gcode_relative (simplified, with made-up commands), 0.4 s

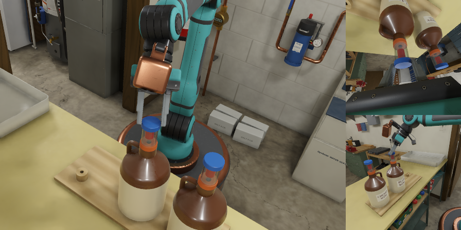R 645 -38 1116, 62 12 -77, -20 98 0, 43. Camera 1217 46 1591, -79 -5 -61, -17 98 14

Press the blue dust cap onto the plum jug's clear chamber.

G91 G1 X-1.8 Y-0.2 Z0.6 A0.2 B0.1 C0.0 S78.4
